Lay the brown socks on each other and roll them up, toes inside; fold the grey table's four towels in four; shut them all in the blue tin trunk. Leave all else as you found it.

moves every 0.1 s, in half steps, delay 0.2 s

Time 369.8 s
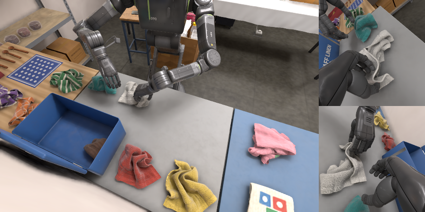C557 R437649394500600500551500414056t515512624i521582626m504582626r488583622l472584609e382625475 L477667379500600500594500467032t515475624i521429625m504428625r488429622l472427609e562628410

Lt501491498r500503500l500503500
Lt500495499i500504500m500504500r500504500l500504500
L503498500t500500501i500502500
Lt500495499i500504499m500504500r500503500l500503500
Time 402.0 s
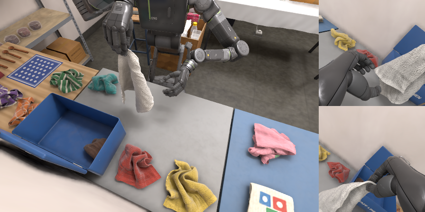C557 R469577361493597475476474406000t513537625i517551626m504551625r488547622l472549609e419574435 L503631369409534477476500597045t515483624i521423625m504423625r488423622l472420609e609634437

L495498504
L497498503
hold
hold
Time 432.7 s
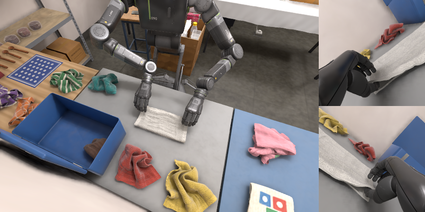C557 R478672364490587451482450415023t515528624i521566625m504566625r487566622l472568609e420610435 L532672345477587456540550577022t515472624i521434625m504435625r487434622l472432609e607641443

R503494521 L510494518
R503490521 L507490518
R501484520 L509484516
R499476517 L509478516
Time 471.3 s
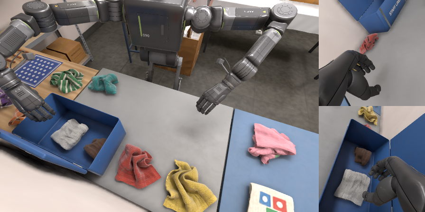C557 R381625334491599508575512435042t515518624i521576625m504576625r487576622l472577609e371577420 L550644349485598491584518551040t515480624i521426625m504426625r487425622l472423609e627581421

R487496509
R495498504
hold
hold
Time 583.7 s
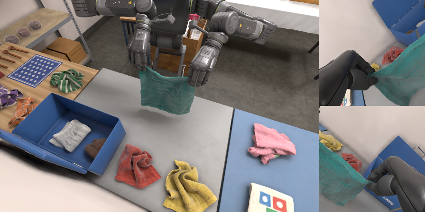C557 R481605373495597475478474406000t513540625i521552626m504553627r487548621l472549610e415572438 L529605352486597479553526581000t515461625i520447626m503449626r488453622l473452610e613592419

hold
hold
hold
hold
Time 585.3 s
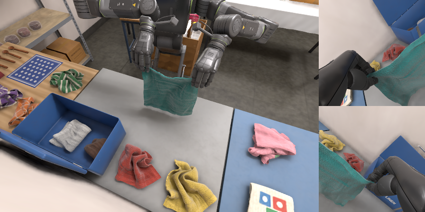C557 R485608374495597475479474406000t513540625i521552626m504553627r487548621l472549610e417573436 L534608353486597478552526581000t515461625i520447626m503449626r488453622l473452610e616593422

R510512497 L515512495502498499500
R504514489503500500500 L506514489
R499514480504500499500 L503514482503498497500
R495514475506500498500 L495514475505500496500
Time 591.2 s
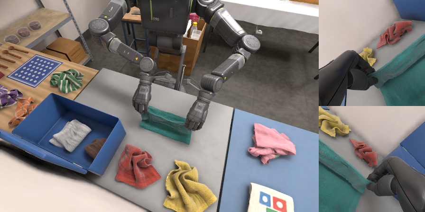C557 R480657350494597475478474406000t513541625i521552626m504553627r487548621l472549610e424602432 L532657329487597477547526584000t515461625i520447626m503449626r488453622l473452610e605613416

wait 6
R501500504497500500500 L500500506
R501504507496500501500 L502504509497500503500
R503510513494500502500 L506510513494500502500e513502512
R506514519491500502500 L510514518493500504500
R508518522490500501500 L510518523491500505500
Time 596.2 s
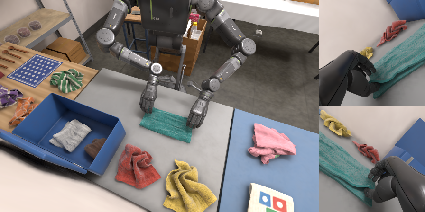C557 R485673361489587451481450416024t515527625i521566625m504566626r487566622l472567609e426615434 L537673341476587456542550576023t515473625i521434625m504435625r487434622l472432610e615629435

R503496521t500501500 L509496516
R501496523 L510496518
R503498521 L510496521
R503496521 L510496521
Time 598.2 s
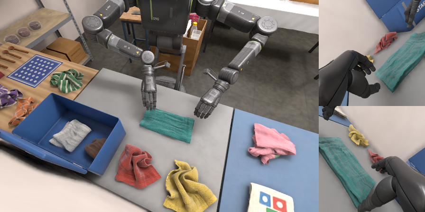C557 R489660366500594465514465407096t515490624i521601626m504604626r487604622l473601604e415599435 L547657348470589466561545565030t515476625i521431625m504431625r487430622l472429610e627600435

R501488489510480502500 L504482499503516497500
R501482483513472502500 L507472496503520497500
R504480480515468503500 L509468498505524496500
R504480480517466504500 L510466497503526497500
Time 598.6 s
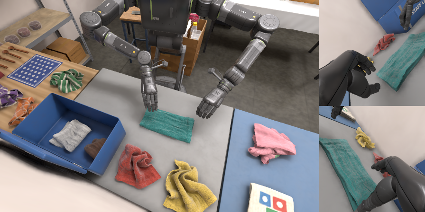C557 R489658364502595470525470408096t515489624i521600626m504604626r487605622l472602604e414596435 L549654347469590469566544561030t515476625i521431625m504431625r487430622l472429610e627599434

R506478479517466504500 L512466495503526497500
R505478478515466503500 L513468494503524497500
R506476479515468503500e529466491 L510466494502524496500
R504478480514470504500 L509468495502522496500
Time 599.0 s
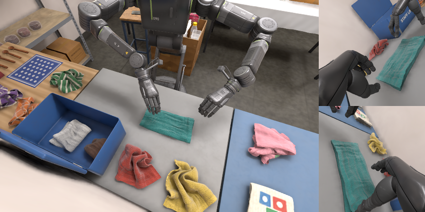C557 R491654359505599484549483415096t515489624i521600626m504604626r487605622l472602604e418582434 L552647346466591478578540548030t515476625i521431625m504431625r487430622l472429610e625602433

R504482486511476501500 L507474496503518497500
R502488493508482501500 L506482498503512497500
R502494499506488500500 L503490500
hold
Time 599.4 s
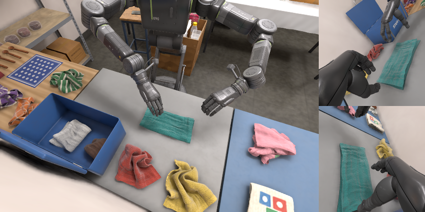C557 R492651356506600492562490422096t515489624i521600626m504604626r487605622l472602604e421582433 L554643345465592484584538539030t515476625i521431625m504431625r487430622l472429610e623601430

hold
hold
hold
hold
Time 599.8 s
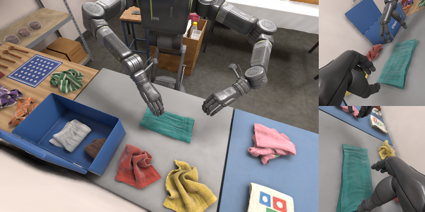C557 R492651356506600494565492425096t515489624i521600626m504604626r487605622l472602604e422584432 L554642345466593485585538538030t515476625i521431625m504431625r487430622l472429610e623601430

R498498504 L498498504 B501500500
R501498507 L501498507 B502500500
R501496510 L501498510 B504500500
R502498511 L502496511 B505500500
R502498514e501482502 L503496513 B506499500
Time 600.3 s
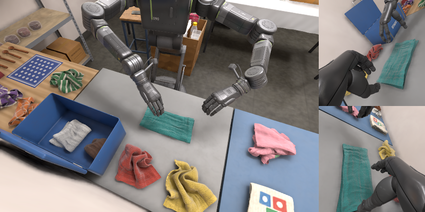C557 R492651356506600494565492425096t515489624i521600626m504604626r487605622l472602604e421584431 L554642345466593485585538538030t515476625i521431625m504431625r487430622l472429610e623601430

R504498517e501482502 L503496516 B507499500
R506494519e498488501 L503496521 B508500500
R505498522e497490503 L505498522 B509500500
R505498522e497488503 L508498522 B511499500
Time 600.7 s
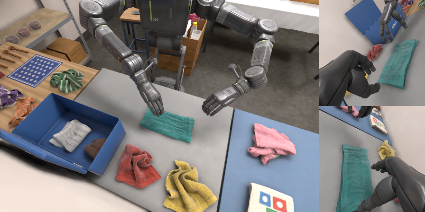C557 R492651356506600494565492425096t515489624i521600626m504604626r487605622l472602604e420581429 L554642345466593484585538538030t515476625i521431625m504431625r487430622l472429610e624601429

R505496525 L507496523 B512499500
R505500527 L505498527 B512499500
R506498529 L506498529 B513499499
R508496530 L509496532 B514499500
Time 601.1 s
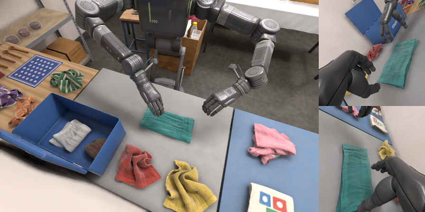C557 R492651355506600494565492425096t515489624i521600626m504604626r487605622l472602604e418579426 L554642345466593484585538538030t515476625i521431625m504431625r487430622l472429610e625600428

R509498532 L508496530 B515499500
R510498533 L510498533 B516499500
R510498533 L510498533 B516499500
R510498533e503482503 L509498535 B516499500
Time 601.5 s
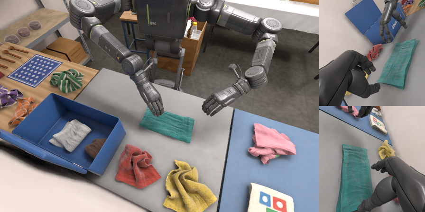C557 R492651355506600494565492425096t515489624i521600626m504604626r487605622l472602604e415576421 L554642345466593484585538538030t515476625i521431625m504431625r487430622l472429610e626599428

R510498536 L509496535 B516499500
R511498538 L510498536 B516499499
R511500538 L511498538 B517499500
R510498536 L510498536 B517499500
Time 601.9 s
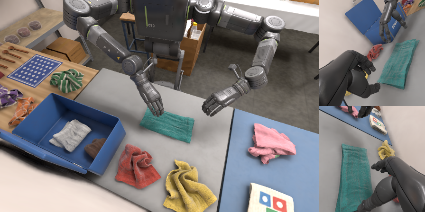C557 R492651355506600494565492425096t515489624i521600626m504604626r487605622l472602604e412573414 L554642345466593484585538538030t515476625i521431625m504431625r487430622l472429610e627595426

R509496535 L509498535 B517499500
R509498535 L509498535 B517499499
R510498536 L510496536 B517499500
R510498533e500500500 L509498535 B516499500
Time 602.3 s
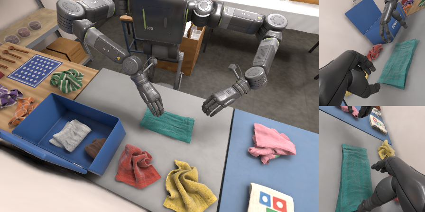C557 R492651355506600494565492425096t515489624i521600626m504604626r487605622l472602604e409573410 L554642344466593484585538538030t515476625i521431625m504431625r487430622l472429610e628593425

R510498533e500500500 L509496535 B515499500
R509498532 L510496533 B515499500
R509498532 L509496532 B515499500
R506498529 L506498529 B514499500
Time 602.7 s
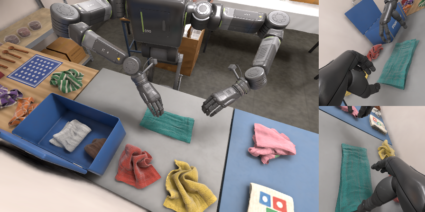C557 R492651355506600494565492425096t515489624i521600626m504604626r487605622l472602604e405574402 L554642344466593484585538538030t515476625i521431625m504431625r487430622l472429610e628589425

R508498528 L507498526 B513499500
R507498526 L507498526 B512500500
R507498526 L505498525 B511500500
R507498523 L507498523 B510499500
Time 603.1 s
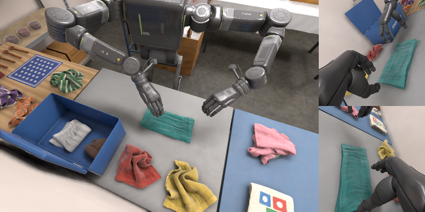C557 R492651355506600494565492425096t515489624i521600626m504604626r487605622l472602604e403574397 L554642344466593485585538538030t515476625i521431625m504431625r487430622l472429610e627587424

R506498519 L506498519 B509499500
R502498517e504494499 L503496519 B508500500
R502498514 L503498516 B506500500
R503498513 L503498513 B505499500
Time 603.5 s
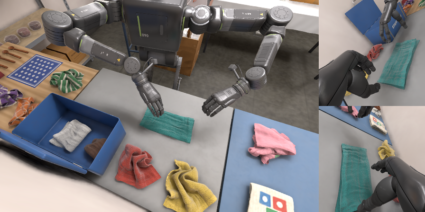C557 R492651355506600494565492425096t515489624i521600626m504604626r487605622l472602604e401575393 L554642344466593484585538538030t515476625i521431625m504431625r487430622l472429610e626585424

R503498513 L502496511 B504499500
R499498508 L499496508 B503500500
R500498506 B502500499
hold
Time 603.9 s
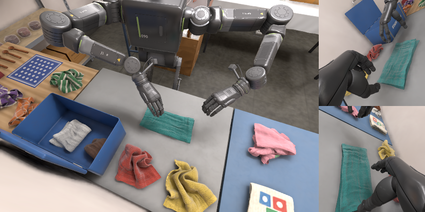C557 R492651355506600494565492425096t515489624i521600626m504604626r487605622l472602604e401575391 L554642344466593485585538538030t515476625i521431625m504431625r487430622l472429610e626584424

hold
hold
R503504497500496500500
R510510494501490502500
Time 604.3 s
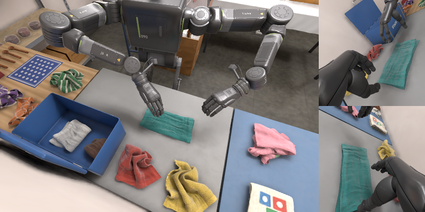C557 R492651355506600494565492424096t515489624i521600626m504604626r487605622l472602604e400575390 L554642344466593485585538537030t515476625i521431625m504431625r487430622l472429610e626584423

R519522489503480503500
R525528483503472503500
R531534478503468503500e544504481
R534538476501466504500e550514478
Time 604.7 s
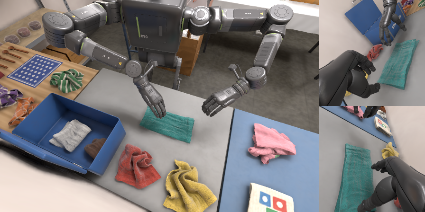C557 R495654353505600496572494431096t515489624i521600626m504604626r487605622l472602604e403575389 L554642344466593485585538537030t515476625i521431625m504431625r487430622l472429610e626584423

R537540476502464506500e547532478
R534538476501464504500e543550479
R531536478503468503500
R527534482501472502500
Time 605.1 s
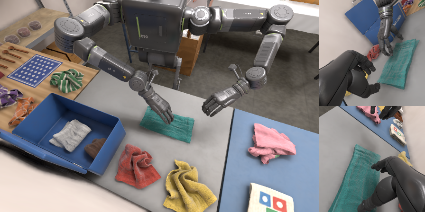C557 R503663348501600499588498453096t515489624i521600626m504604626r487605622l472602604e414580384 L554642344466593485585538537030t515476625i521431625m504431625r487430622l472429610e626584423

R518530490501480502500
R509528495500488500500
R504524499500494500500
R500520500
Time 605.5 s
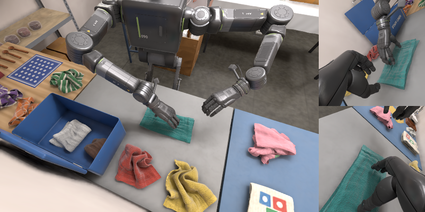C557 R507669345500600500594500466096t515489624i521600626m504604626r487605622l472602604e418590383 L554642344466593485585538537030t515476625i521431625m504431625r487430622l472429610e626583423

R498516501
R497514500
R498510501
R498508501
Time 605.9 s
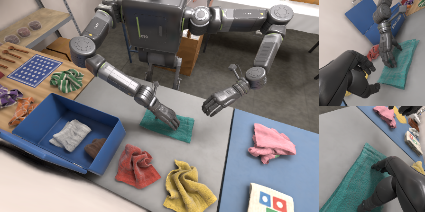C557 R507673345500600500594500467096t515489624i521600626m504604626r487605622l472602604e419594382 L554642344466593485585538537030t515476625i521431625m504431625r487430622l472429610e626583423

hold
R498502501
R498502501i500506498
Ri500507498
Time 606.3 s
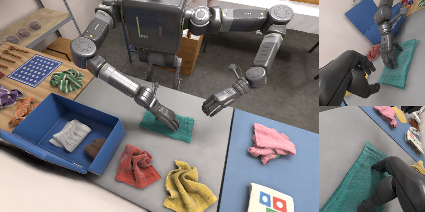C557 R507675345500600500594500467096t515489623i521600626m504605626r487605622l472602604e420596382 L554642344466593485585538537030t515476625i521431625m504431625r487430622l472429610e626583423

Ri500507498
hold
Ri500503499
Rt500503501i500498501r500496500l500499501
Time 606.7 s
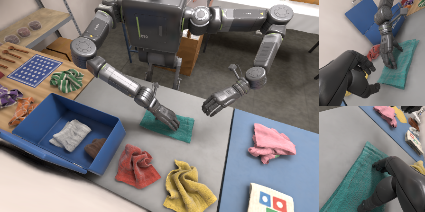C557 R507675345500600500594500467096t515489623i521606624m504605625r487605622l472602604e419596382 L554642344466593485585538537030t515476625i521431625m504431625r487430622l472429610e626583423

Rt500510502i500496501m500498500r500495500l500498501
Rt500517503i500492502m500496500
Rt500521503i500491503m500494501r500497500l500498501
Rt501521501i500489503m500493501r500497500l500498501
Rt501515500i500492502
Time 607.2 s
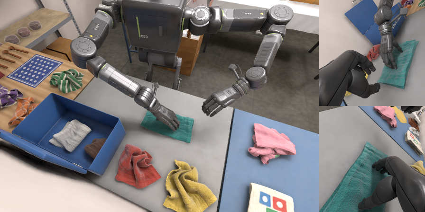C557 R507675345500600500594500467087t515500626i521601625m504602625r487600622l472600605e420596382 L554642344466593485585538537030t515476625i521431625m504431625r487430622l472429610e626583423

R497502503t501517499i500490502m500494500
Rt501514498i500491501m500494500r500498500l500498501
Rt501513497i500490500m500493500r500496500l500496502
Rt501512495i500484497m500484499r500491500l500492503
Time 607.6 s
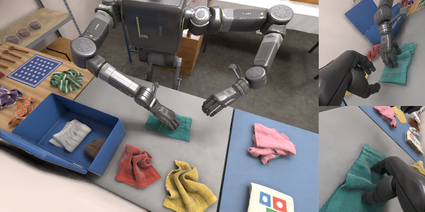C557 R507675345500600500594500467062t515517626i521593628m504596626r487598622l472598605e420596382 L554642344466593485585538537030t515476625i521431625m504431625r487430622l472429610e626584423

Rt500506497i500488497m500488499r500493500l500494502
Rt499490501i500499498m500497499r500497500l500498501
Rt499475503i500511500m500508500r500502500l501501500
Rt499473502i500514500m500510501r500503500l500502499
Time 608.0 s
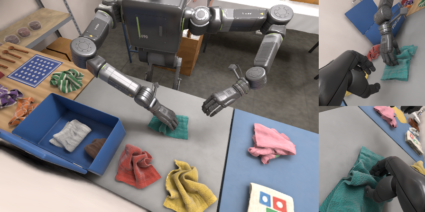C557 R507675345501600500594499467033t516532622i521578626m504582625r487590622l472591608e419596382 L554642344466593485585538537030t515476625i521431625m504431625r487430622l472429610e626584423

Rt500477499i500512499m500509500
Rt500484498i500508499m500506500
Rt500490499
Rt500494499
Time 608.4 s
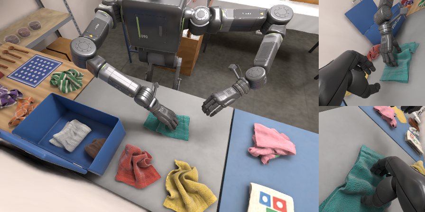C557 R507675345500600500594500467075t515502624i521592625m504592625r487592622l473590609e419596382 L554642344466593485585538537030t515476625i521431625m504431625r487430622l472429610e626584423

Rt500503500i500499500m501500500r500496500l499500500
Rt500516502i500492501m500497500r500495500
Rt501527501i500487501m500493500
Rt501532498i500483500m500491500r500497500l500501500
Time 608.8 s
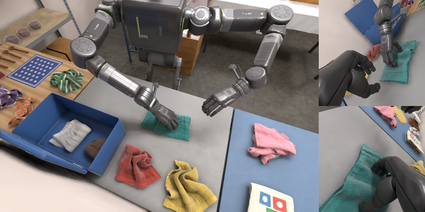C557 R507675345500600500594500467083t515496623i521594625m504593625r487591622l473589609e419596382 L554642344466593485585538537030t515476625i521431625m504431625r487430622l472429610e626583423

Rt501526496i500485499m500490499r500496500l500498499
Rt501516496i500486498m500488499r500491500l500493499
Rt500505499i500492499r500493500l500494499
Rt500492501i500501500m500499500r500498500l499500500
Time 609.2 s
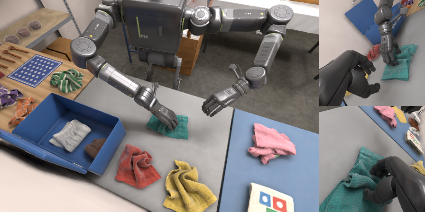C557 R507675345500600500594500467037t516529623i521578625m504584625r487586622l473587610e419596382 L554642344466593485585538537030t515476625i521431625m504431625r487430622l472429610e626583423

Rt499481503i500510501m500506501r500504500l500505500
Rt499478502i500512501m500507501r500505500
Rt499481501i500510500m500506501l500503500
Rt499487500i500507500m500505501
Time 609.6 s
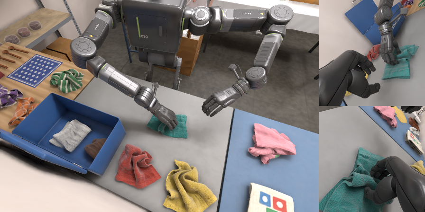C557 R507675345500600500594500467038t516525623i521576625m504579624r487581622l472584609e419596382 L554642344466593485585538537030t515476625i521431625m504431625r487430622l472429610e626583423

Rt500492500
hold
Rt500501500m500501500r500496500l500496500
Rt501514500i500494500m500497500l500495500
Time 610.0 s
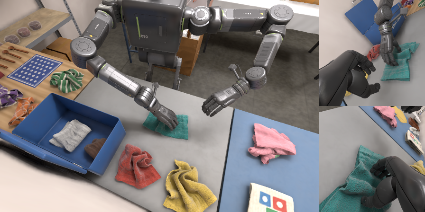C557 R507675345500600500594500467066t515505624i521586625m504585625r487584622l472587609e419596382 L554642344466593485585538537030t515476625i521431625m504431625r487430622l472429610e626583423

Rt501525498i500488499m500494499
Rt502531495i500484499m500491499r500498500
Rt502525494i500485498m500489499r500494500l500495500
Rt501511498m500490500r500490500l500491500
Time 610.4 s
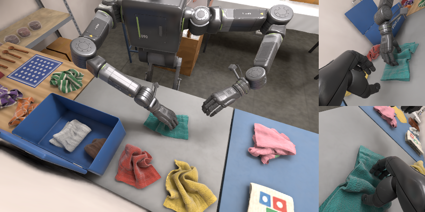C557 R507675345500600500594500467050t515517624i521581625m504583625r487581622l472582609e419596382 L554642344466593485585538537030t515476625i521431625m504431625r487430622l472429610e626583423

Rt500501500i500495499m500494500r500493500
Rt499492502i500501500m500499500r500499500l500499500
Rt499484503i500505501m500504500r500504500l501505500
Rt499484503i500507501m500505501r500505500
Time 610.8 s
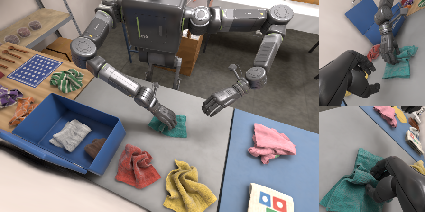C557 R507675345500600500594500467021t517535621i521570624m504572625r487572622l472574609e419596382 L554642344466593485585538537030t515476625i521431625m504431625r487430622l472429610e626583423

Rt499486502i500507501m500505501
Rt499490501i500505501l500501500
hold
Rt500496500i500502500
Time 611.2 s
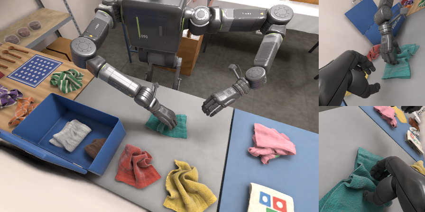C557 R507675345500600500594500467042t515519624i521576625m504576625r487577622l473579609e419596382 L554642344466593485585538537030t515476625i521431625m504431625r487430622l472429610e626583423

Rt500504499i500499499r500496500l500496500
Rt501514498i500494499m500498499r500495500l500495500
Rt502523496i500489499m500495499
Rt502526494i500487498m500493499
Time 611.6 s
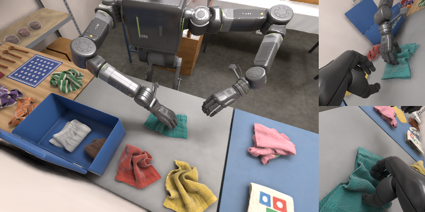C557 R507675345500600500594500467048t515514624i521578625m504577625r487576622l473578609e419596382 L554642344466593485585538537030t515476625i521431625m504431625r487430622l472429610e626583423

Rt502521494i500488497m500492499r500496500l500497500
Rt501510497i500492498m500493499r500494500l500495500
Rt500505499i500493499m500495500r500494500l500494500
Rt500503500i500494500
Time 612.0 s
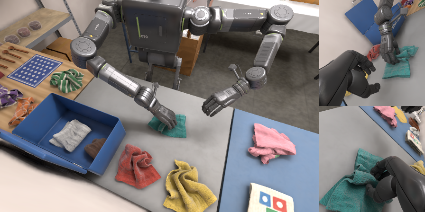C557 R507675345500600500594500467017t516537620i521568624m504571624r487572622l473573609e419596382 L554642344466593485585538537030t515476625i521431625m504431625r487430622l472429610e626584423

Rt501508498i499491499m500495500r500497500l500497500
Rr500496500l500497500
R498500501t501514495i500489497m500493498l500497500
Rt501514496i500489497r500496499l500497500
Rt502517494i500487496m501493498
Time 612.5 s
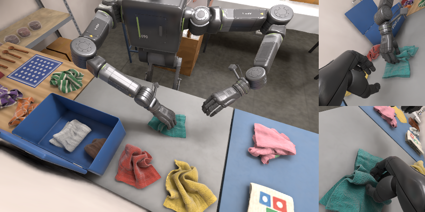C557 R507675345500600500594500467015t516536622i521565625m504567625r487565622l472565609e419596382 L554642344466593485585538537030t515476625i521431625m504431625r487430622l472429610e626583423

Rt502519493i499486496m501493498r500497499
Rm500492498r500497500l500499500
Rl500499500
Rt502519492i500485495r501496500l500498500
Rt502520492m501492497
hold
Ri499485495r500497499
Rm500491497
hold
Ri499484495
Rr500497499l500499500
Rt502521491
hold
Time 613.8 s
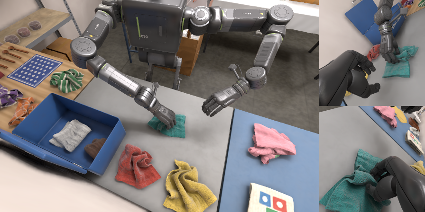C557 R507675345500600500595500467013t516537622i521564625m504565625r487562622l472561609e420596382 L554642344466593485585538537030t515476625i521431625m504431625r487430622l472429610e626583423

hold
R500500500t502518493i500486496l500501500
R502500499t501507498i500492498m500496499r500501499l500504500
R504502499t499493502i500501500m500502500r501506499l500508500
R504502499t499491502i500502500m500501500r501505500
R504500499t499487501i500507500m500506500r501509500l500509500
R504500499t499493500i500503500m500502500r500502500l500502500
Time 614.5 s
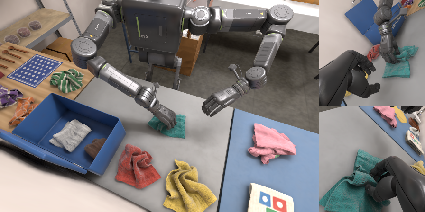C557 R508675345500600500594500467019t516532624i521565625m504566625r487565622l472566609e420596382 L554642344466593485585538537030t515476625i521431625m504431625r487430622l472429610e626583423

R506502500t499489500i500508500m501508500r500505500l500506500
R506502500t500493500i500505500m501505500r500501500l500502500e513494497
R504500499t500490500i500510500m501510500r500506500l500507500e513494497
R504500499r500504500l500504500e511500498
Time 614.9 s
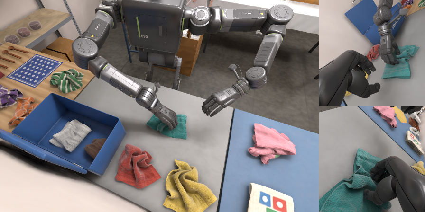C557 R509675344500600500594500467036t515521624i521571625m504571625r488571622l472573609e422596382 L554642344466593485585538537030t515476625i521431625m504431625r487430622l472429610e626584423

R504500499t500491499i499510499m500509500r500506500l500506500e506510500
R504500499t500493499i499508499m499507500r500505500l500504500e507514499
R504500499t501493500i500507500m499507501r500505500l500505500e503516500
R504500499t501493500i500507500m499507500r500505500l501505500e503518500
